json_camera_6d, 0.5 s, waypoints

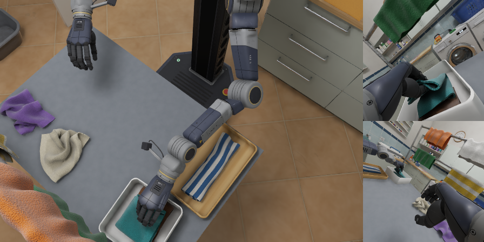R -304 -201 1059, 8 79 61, -9 61 -78, 50, tips 15 14 124, 21 79 126, 4 80 126, -12 80 121, -27 82 110. L -119 283 973, -28 75 60, 44 -46 77, 1, tips 13 -43 123, 22 -55 127, 4 -63 126, -12 -72 121, -27 -77 109. Base. Camera 1099, 0 -37 -93
{"right": {"position": [-0.304, -0.201, 1.059], "rotation": [0.993, -0.012, -0.119, -0.086, 0.615, -0.784], "gripper": 0.050, "thumb": [0.015, 0.014, 0.124], "index": [0.021, 0.079, 0.126], "middle": [0.004, 0.080, 0.126], "ring": [-0.012, 0.080, 0.121], "little": [-0.027, 0.082, 0.110]}, "left": {"position": [-0.119, 0.283, 0.973], "rotation": [-0.852, -0.484, 0.199, 0.439, -0.457, 0.773], "gripper": 0.001, "thumb": [0.013, -0.043, 0.123], "index": [0.022, -0.055, 0.127], "middle": [0.004, -0.063, 0.126], "ring": [-0.012, -0.072, 0.121], "little": [-0.027, -0.077, 0.109]}, "base": [0.000, 0.000, 0.000]}

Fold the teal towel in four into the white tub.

{"right": {"position": [-0.304, -0.201, 1.059], "rotation": [0.993, -0.012, -0.119, -0.087, 0.615, -0.784], "gripper": 0.050, "thumb": [0.015, 0.014, 0.124], "index": [0.021, 0.079, 0.126], "middle": [0.004, 0.079, 0.126], "ring": [-0.012, 0.080, 0.121], "little": [-0.027, 0.082, 0.110]}, "left": {"position": [-0.117, 0.283, 0.980], "rotation": [-0.856, -0.480, 0.192, 0.434, -0.464, 0.772], "gripper": 0.000, "thumb": [0.020, -0.073, 0.106], "index": [0.019, -0.031, 0.116], "middle": [0.004, -0.062, 0.125], "ring": [-0.012, -0.071, 0.122], "little": [-0.027, -0.077, 0.109]}, "base": [0.000, 0.000, 0.000]}
